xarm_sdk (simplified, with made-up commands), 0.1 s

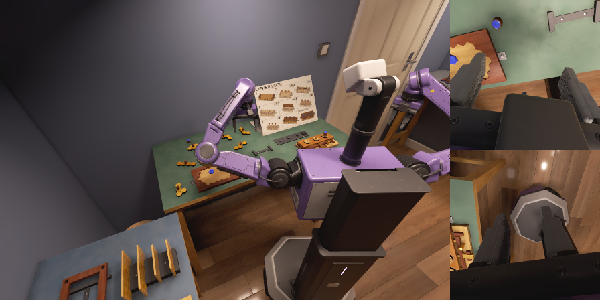R 350 -361 190, 0 -1 -100, -77 -64 0, 40. L 353 358 191, 0 0 -100, 0 -100 0, 94. Base. Camera -505 401 748, 78 6 -63, 3 -100 -7
right.set_servo_cartesian([349.7, -360.8, 190.4, 180.0, -0.4, -50.5])
right.set_gripper_position(363)
left.set_servo_cartesian([352.6, 358.0, 191.4, -179.9, 0.1, 0.0])
left.set_gripper_position(850)
base.move(0.0, 0.0, 0.0)

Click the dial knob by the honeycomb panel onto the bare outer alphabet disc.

right.set_servo_cartesian([349.1, -360.2, 190.9, 179.9, -0.4, -50.5])
left.set_servo_cartesian([351.0, 359.3, 191.5, -180.0, 0.0, 0.0])
base.move(6.0, -0.1, -1.7)
